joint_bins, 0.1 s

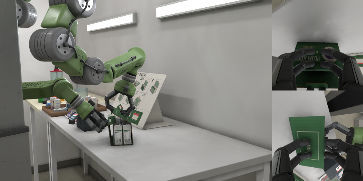R joints -12 -34 81 56 133 154 -7, 363 -62 122, -27 23 -93, -72 59 36, 32, tips 18 -24 130, 18 24 129, -18 24 129, -18 -23 129. L joints -46 -42 18 117 158 58 83, 325 -30 58, 53 -44 -72, 64 77 0, 12, tips 18 14 131, 18 -14 130, -18 -15 131, -18 14 130. Torso joints 814. Base. Camera -484 -1061 387, 69 71 -13, 72 -70 -2

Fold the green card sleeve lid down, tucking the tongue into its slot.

126 125 128 133 127 126 131 57 128 128 128 128 128 128 128 127 128 128 128 128 128 128 128 128 128 128 128 26 128 128 128 128 128 128 128 128 128 128 128 128 128 128 128 128
